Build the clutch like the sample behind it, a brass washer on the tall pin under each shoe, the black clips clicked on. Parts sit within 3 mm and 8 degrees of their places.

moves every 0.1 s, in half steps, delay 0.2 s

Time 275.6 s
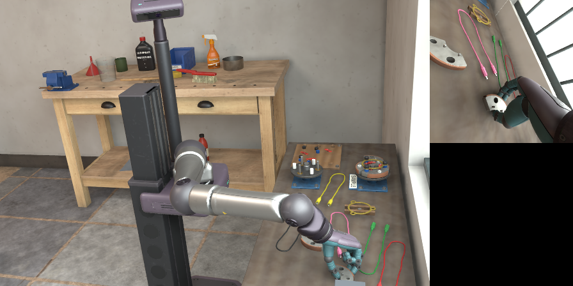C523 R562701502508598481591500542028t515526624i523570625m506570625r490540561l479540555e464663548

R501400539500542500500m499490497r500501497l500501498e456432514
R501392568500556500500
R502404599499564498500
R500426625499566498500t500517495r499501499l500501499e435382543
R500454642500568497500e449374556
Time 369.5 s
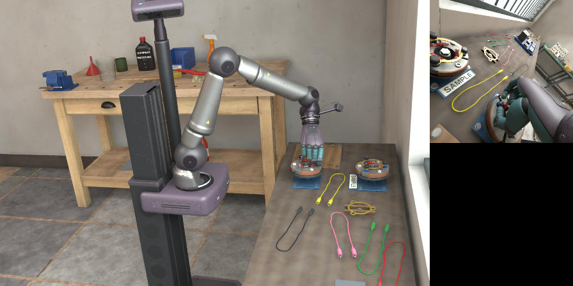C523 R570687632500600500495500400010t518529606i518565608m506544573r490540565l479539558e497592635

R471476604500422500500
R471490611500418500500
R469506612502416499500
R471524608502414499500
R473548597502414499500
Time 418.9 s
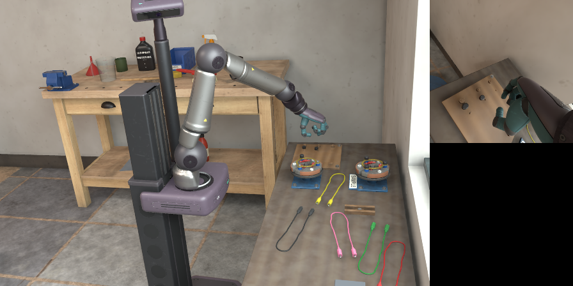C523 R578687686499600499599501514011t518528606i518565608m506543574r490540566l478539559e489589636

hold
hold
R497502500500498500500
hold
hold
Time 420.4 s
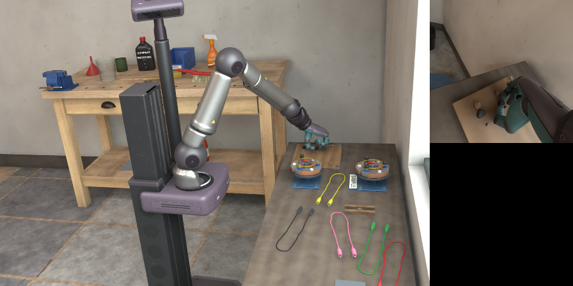C523 R581704692500600500597500526004t518533606i518560608m506543574r490540566l478539559e502594641

Rt500503498i500496497m500500497r500500497l500500497
Rt501505498i501495498l501500497
Rm500500497r500500497
Rt501505498i501494498m500500497r500500497l501501498
Rm500500497l501501498
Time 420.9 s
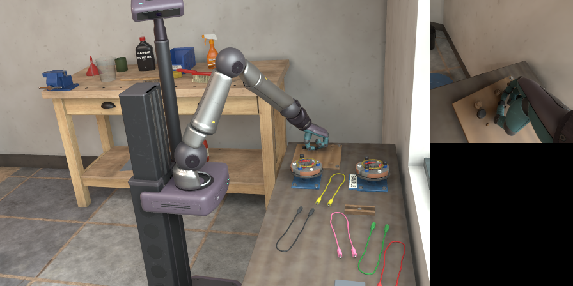C523 R581704692500600500597500526003t518533606i518559607m506543572r490540563l479539557e502594641

R499494498t500505498m500500497r500500497l500500498
R499484498m500500497r500500497l500500498
R497464495
R495438489m500500497r500501497l500501498
R494416470
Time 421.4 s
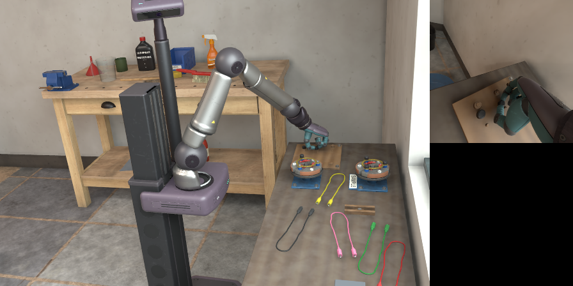C523 R581703692500600500597500526003t518533606i518559608m506543567r491540559l479540554e502594641

R490404444
R482410412t500505497m500501498r499501499l500501499
R476428387t500503498i501496498l500501499
R473450372t500502499i501497499m500501500r499502500
R472472363r500501501l500500501
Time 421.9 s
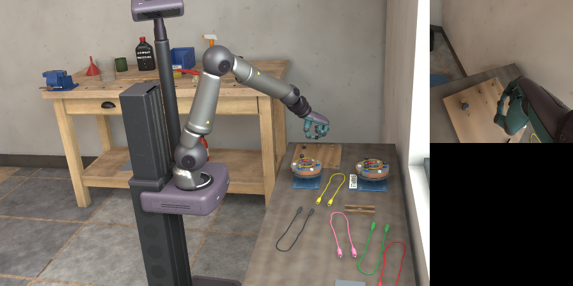C523 R579687683500600500597500525003t518533606i518558608m506544564r490541557l478541552e492590632

R471486359i500497499m500500502
R471494356m500500502r500500502l501499502e438494458
R470500354e445498453
R470504354m500500502r500499501e451502449
R473508365e460506447
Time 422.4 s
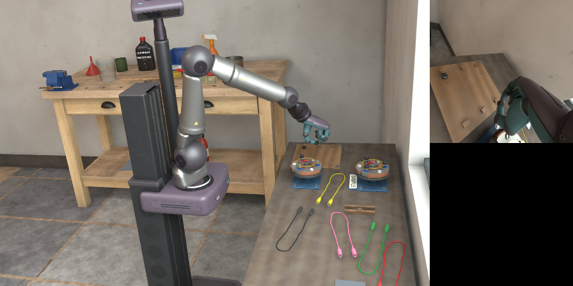C523 R574683656500600500597500526003t518533606i518559608m506545565r490542558l478541553e477586623

R477514384e472510446
R481516415
R489512449
hold
hold
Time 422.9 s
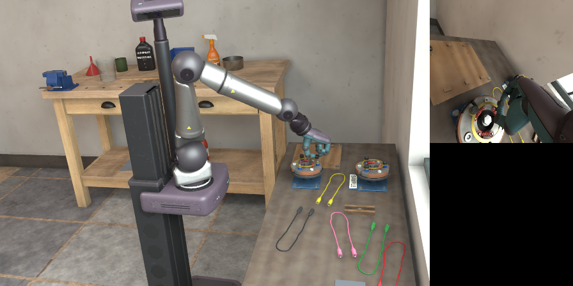C523 R570685633500600501597500526003t518533606i518559608m506544567r490542559l479541553e470588612

hold
hold
R499500498
R502502499
R503504498
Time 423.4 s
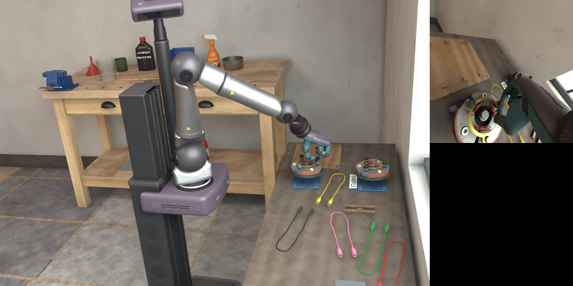C523 R570686631500600500597500526003t518533606i518559608m506544567r490542559l479541553e469588611

R505506497
R502508496
R499506498t500501499i500498499
R497504500i500499500
R497504500t500499500i500501500
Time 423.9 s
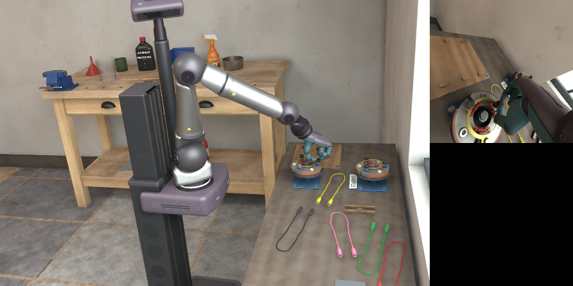C523 R571687631500600500597500526003t518533606i518558608m506544567r490542559l479541553e470588610

Rt500496501i500503500
Rt500495500i500505500
hold
Rt499499500i499503500m500499502r500500502l500500502
Rm500499505r500498503
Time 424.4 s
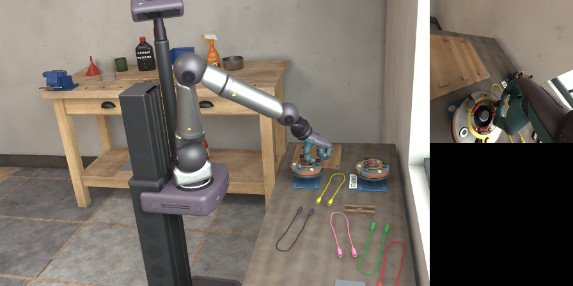C523 R571687631500600500597500526009t518529606i518563608m506544567r490542559l479541553e471588610

Rm500500505r500498504
Rm500500505r500498503l500500502
R499488498r500500502
R498478504500502500500i500501500r500500502l500500502
R499470530499506498500
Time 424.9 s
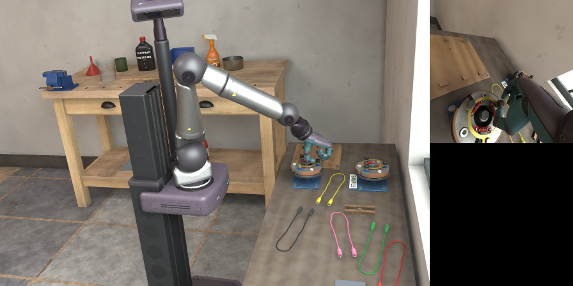C523 R571687631500600500597500526010t517529607i517565608m506544573r490539563l478541556e471588610

R498470563500512500500r500500502
R497478603498520501500r500501501l500499501e497482583
R497484627500526500500r500501501e504486578
R497490637499528498500e512492562
R497492637500528497500l501500501
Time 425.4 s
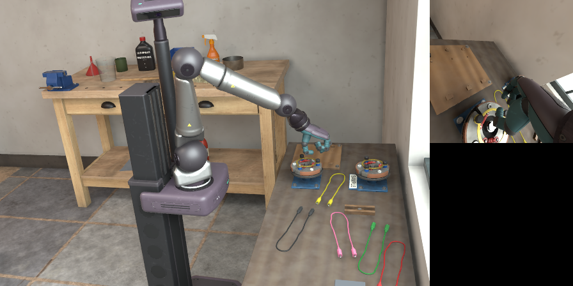C523 R571683638500600500598500520011t517529607i517566608m506544574r490540565l478540558e469586618

R498496639500528497500l501500501
R497498644500530497500
R498506649502530499500l500499501
R497514652500532497500
R497534644500532497500
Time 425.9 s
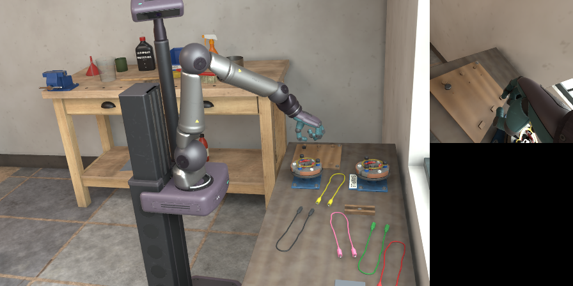C523 R570682669499600499600501499011t517529607i517566608m506544574r490540566l479540559e474585628

R497556634500532497500e626542553
R496574606500528497500
R496584571502524499500
R495568538502516499500
hold
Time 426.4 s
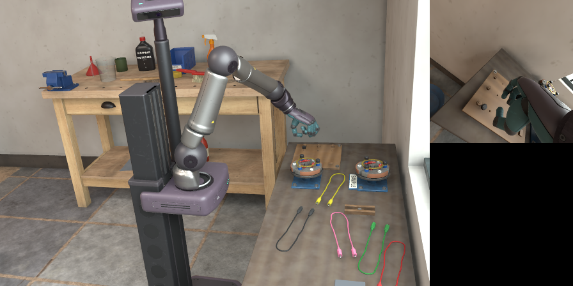C523 R570692695500600499598500479011t517529607i517566608m506544574r490540566l479539560e496592636

R496516505
hold
hold
hold
R496514498
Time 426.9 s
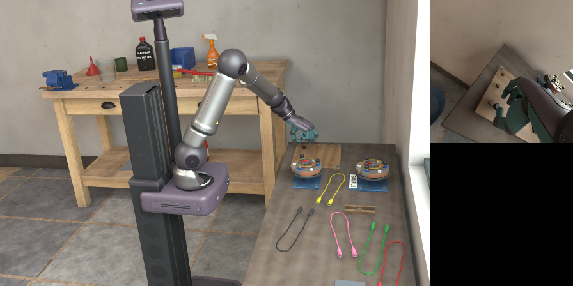C523 R569699698500600500596500473011t517529607i517566608m506544574r490540566l479539560e504596641

R495526496
R495532496
R496526498500500500500t500505500i500494500
R498516497
R498510497i501494500
R499504498i501494500
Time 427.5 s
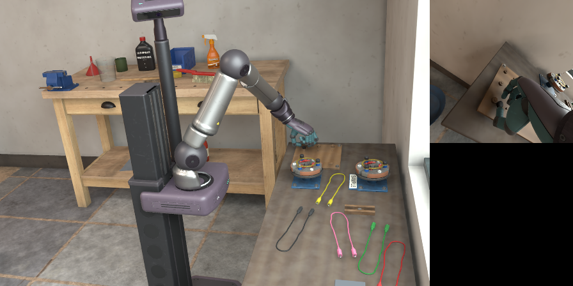C523 R569703698500600500596500473009t517530607i517565608m506544574r490540566l479539560e506597642

Rt500498499i500498499
Rt501501498i501497497m500500498r500500498l500500498
Rt501504497i501495496m500500497r500500497l501500497
Ri501496498m500500497
Rt500505498i500494498m500500497r500500497l501501497
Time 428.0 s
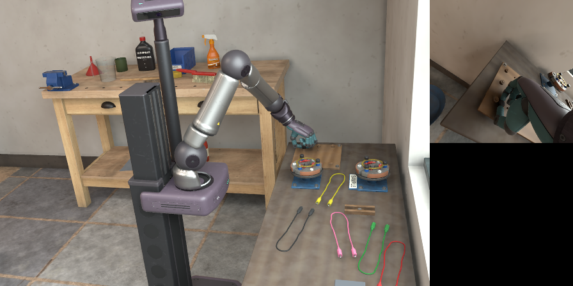C523 R569704698500600500596500473004t517532606i518559608m506544573r490540566l478539560e506597643

R497496500i501494498m500500497r500500497
R497488500m500500497l501500498
R498474497m500500497r500500497l500500498
R497450492
R496428483m500500497r500501497l500500498
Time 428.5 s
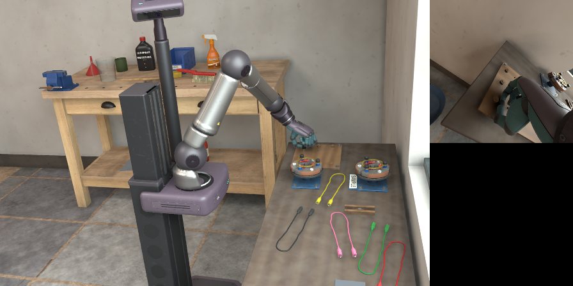C523 R569704698500600500596500473003t518533606i518559608m507544568r490540561l479540555e506597643

R488410459
R481406432m500500497r500501498l500501498e408456453
R475418402
R471438383
R467460371m500501499r499501499l500501499
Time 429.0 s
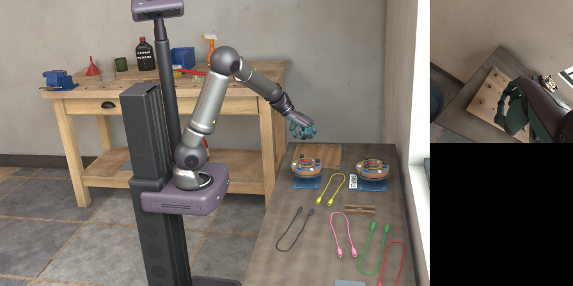C523 R568691693500600500596500473003t518534606i519559608m507544564r490541558l479540553e495591637

R466476365
R465488361
R465494358
R465498358
R467500357
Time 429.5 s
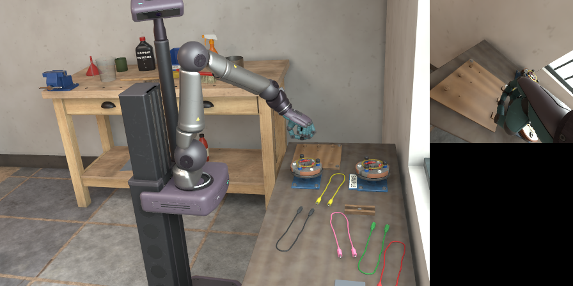C523 R562682668500600500596500473003t518534606i519559608m507545563r490542556l478541551e470585633

R467502359
R469504363
R470510379
R477514401
R484512436
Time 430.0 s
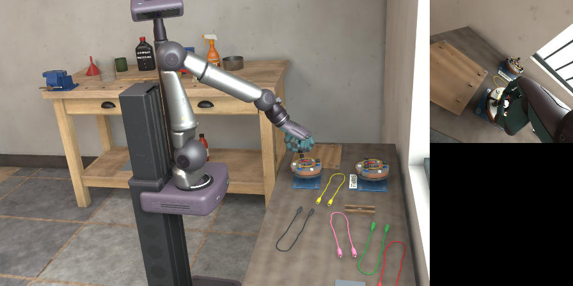C523 R556683640500600500596500473003t518534606i519559608m507545563r490542556l478541551e454584638

R490508465
hold
hold
hold
hold
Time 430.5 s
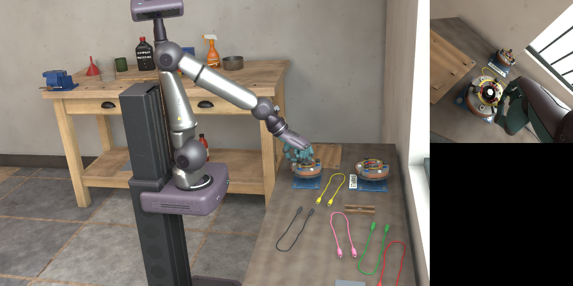C523 R554685627500600500596500473003t518534606i519559608m507545563r490542556l478541551e453584639

R499502498
R500506497
R501508494
R501508494
R499508496
R499508498t501503498i501495498r500501500
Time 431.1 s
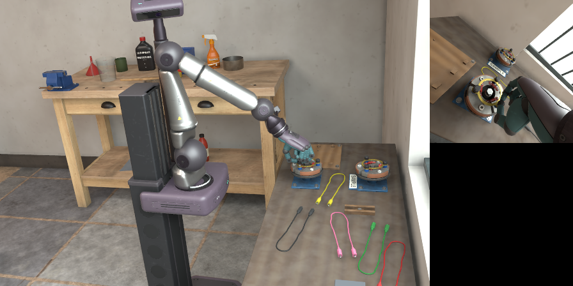C523 R554686627500600500596500473003t518534606i519559608m507545563r490542556l478541551e454584639

Rt500501499i500498499
R500504500t500499500i500501500r500499500
Rt500496500i500503500r500499500
Rt500495501i500504500
R497500500
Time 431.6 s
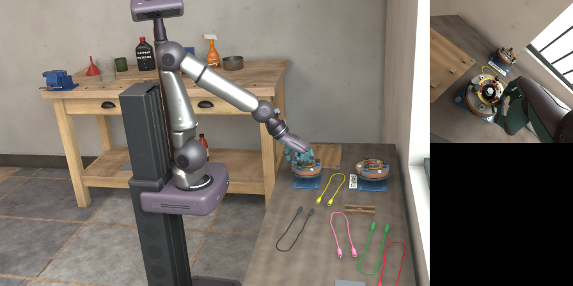C523 R554687626500600500596500473004t518533606i518559608m507545563r490542556l478541551e455584638

Rt499499500i499503500m500499503r500499502l500499501
Rm500499507r500499504l500499503
Rm500499509l501497504
R499498498r500500506l501499505
R499486498m500500505
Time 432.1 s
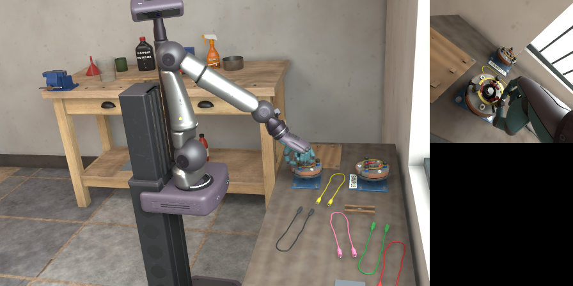C523 R554687626500600500596500473010t517529606i518564608m507544566r490541558l478541552e455584638

R499474498t501505500i501495500r500500505l500500504
R499472498
R499480498t500504500i500495500
Rt500502500i500495500
R499498498i501495500
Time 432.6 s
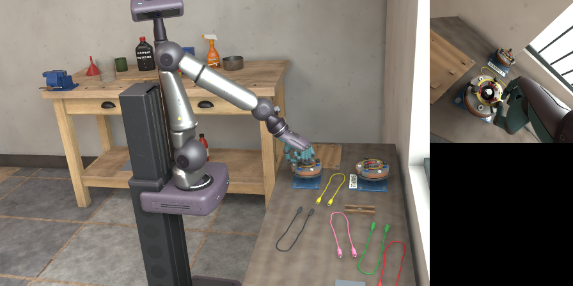C523 R554685626500600500596500473005t518532606i518561608m507543574r490540565l478539559e453584639

R499502498t500502500i501495500
Rt500503500i501495499
R500500497t500503500i500496499
R500500497t500503500
R500504497t500503500
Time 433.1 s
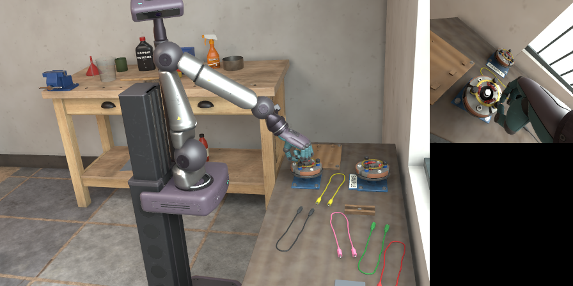C523 R554684626500600500596500473000t518536606i519554608m507543574r490540566l478539559e452584639

R499510498t500504500i500499500
R499516498t500505500
R497520500t500501499
R497522500t500502498i500497498m500500499r500500499l501500499
R496524498t501505497i501494497m500500497r500500497l501501498
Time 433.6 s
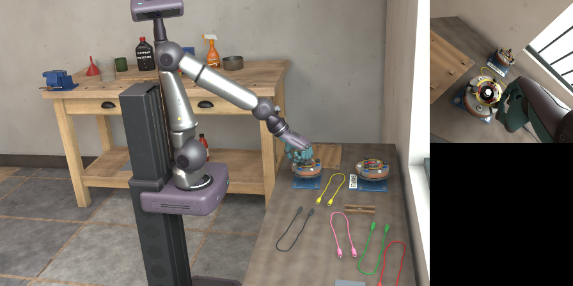C523 R554685626500600500596500473000t518540607i519552608m507543574r490540566l478539559e454584639

R496522498t502509495i502490495l501500497
Rt502511495i502490495m500500497r500500497l501500497
Rm500500497r500500497l501500498
Rm500500497r500500497l501501498
Rm500500497r500500497l500500498
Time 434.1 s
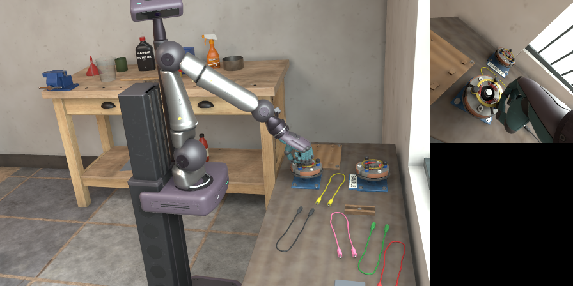C523 R554686626501600500596499473000t517540604i520551606m507543571r490540563l479539556e455584638

Rm500500497l500500498
R496516498i502490496r500500498
R496500498t501508498i501494498m500500501r500501500l500500501
R500486500t500502502i500500502m499500508r500500507l500500506
R526482506
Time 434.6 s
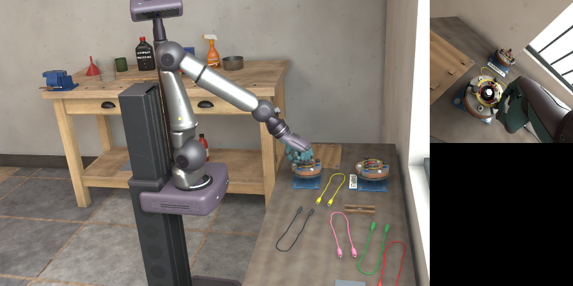C523 R554686626501600500596499473000t517540604i520551606m507544566r490540559l479539553e455584638

R559484514t500501500i500499500
R585490520t501506496i501493496m500500499r500501499l500500499
R594498522t502511493i502489493m500500497r500500497
R569504517t502511493i502489493m500500497l501500497
R539510509m500500497r500500497
